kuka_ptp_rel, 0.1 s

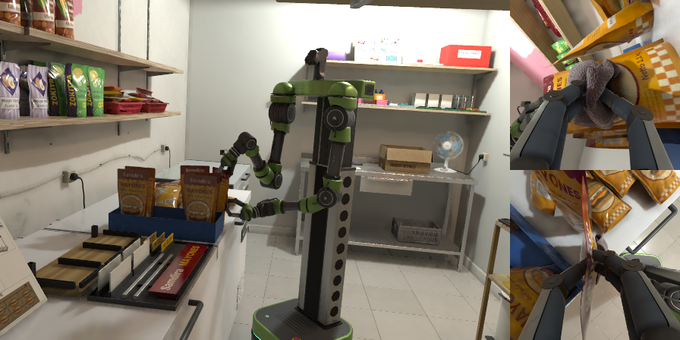R joints -23 5 133 -28 -98 169, 470 -176 1078, 7 -42 -90, -99 -17 1, 0, tips 0 -9 147, 12 2 146, -12 4 148. L joints -64 -4 80 -81 -51 64, 441 -175 942, 80 -51 32, 51 30 -80, 0, tips 0 11 145, 12 -7 147, -12 -5 147. Torso joints 680. Base. Camera 1457 1576 1477, -55 -82 -17, -83 55 6

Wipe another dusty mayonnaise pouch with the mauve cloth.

L: PTP_REL {A1 -0.13, A2 0.55, A3 1.93, A4 1.97, A5 -1.40, A6 -2.92}
L: GRIP(0.0)
